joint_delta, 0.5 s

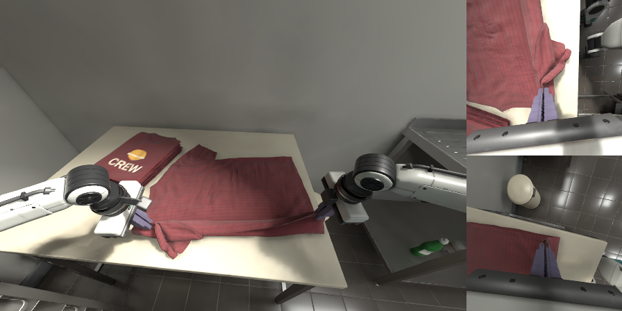R joints 75 67 -91 122 70 -76 -33, 406 -286 65, 15 0 -99, -99 0 -15, 3. L joints 55 68 -70 128 65 -83 149, 376 277 62, 15 0 -99, -99 0 -15, 3. Torso joints 404. Base. Head 0 42. Camera 154 0 560, 74 0 -67, 0 -100 0

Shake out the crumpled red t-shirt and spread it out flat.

R477448494409490530469497 L482462487431473526474497
